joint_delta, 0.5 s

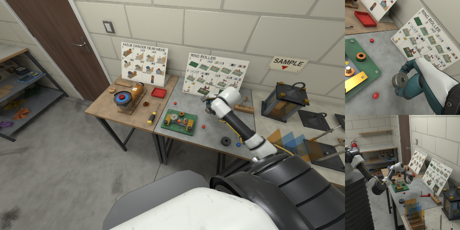R joints -4 45 114 23 -73 38, 431 -428 136, 0 0 -100, 94 -35 1, 42, tips 15 17 124, 24 74 125, 7 75 126, -10 43 55, -22 42 50. Torso joints 456. Base. Head -22 52. Camera 60 -35 701, 57 -23 -79, -38 -93 0

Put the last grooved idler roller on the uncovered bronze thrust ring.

R591217512394404208485t503524495i499489498m500487496r500499500l500500500 B500500500
